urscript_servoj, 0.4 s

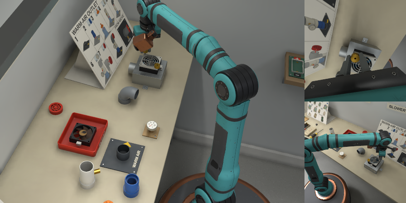R joints 44 2 96 0 83 -166, 506 -424 123, 0 0 -100, -85 -53 0, 24. Camera 187 1046 1326, 12 -69 -71, -96 -25 8
servoj([0.7619, 0.0283, 1.6684, 0.0039, 1.4418, -2.8894])
rq_move(198)

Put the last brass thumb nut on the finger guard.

servoj([0.7627, 0.0299, 1.6847, 0.0039, 1.4257, -2.8552])
rq_move(255)
